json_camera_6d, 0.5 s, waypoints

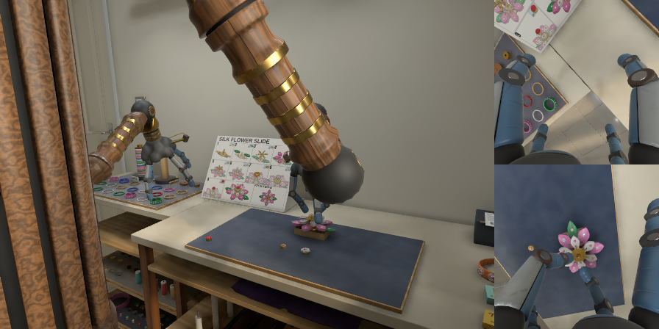R 205 134 1057, 4 98 22, 100 -2 -9, 24, tips 0 -21 179, 146 0 158, 0 22 179, -146 0 158. L -297 58 1306, 22 85 48, 83 9 -55, 195, tips 0 110 179, 110 0 179, 0 -110 179, -110 0 179. Base. Camera 470, -4 -98 -21
{"right": {"position": [0.205, 0.134, 1.057], "rotation": [0.081, -0.217, 0.973, 0.996, -0.019, -0.087], "gripper": 0.024, "thumb": [0.000, -0.021, 0.179], "index": [0.146, 0.000, 0.158], "middle": [0.000, 0.022, 0.179], "ring": [-0.146, 0.000, 0.158]}, "left": {"position": [-0.297, 0.058, 1.306], "rotation": [0.509, -0.519, 0.687, 0.832, 0.091, -0.548], "gripper": 0.195, "thumb": [0.000, 0.110, 0.179], "index": [0.110, 0.000, 0.179], "middle": [0.000, -0.110, 0.179], "ring": [-0.110, 0.000, 0.179]}, "base": [0.000, 0.000, 0.000]}

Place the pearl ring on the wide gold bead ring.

{"right": {"position": [0.183, 0.151, 0.974], "rotation": [-0.267, -0.197, 0.943, 0.963, -0.091, 0.253], "gripper": 0.010, "thumb": [0.000, -0.015, 0.177], "index": [0.143, 0.000, 0.160], "middle": [0.000, 0.013, 0.177], "ring": [-0.143, 0.000, 0.160]}, "left": {"position": [-0.297, 0.057, 1.305], "rotation": [0.509, -0.519, 0.687, 0.831, 0.090, -0.548], "gripper": 0.195, "thumb": [0.000, 0.110, 0.179], "index": [0.110, 0.000, 0.179], "middle": [0.000, -0.110, 0.179], "ring": [-0.110, 0.000, 0.179]}, "base": [0.000, 0.000, 0.000]}
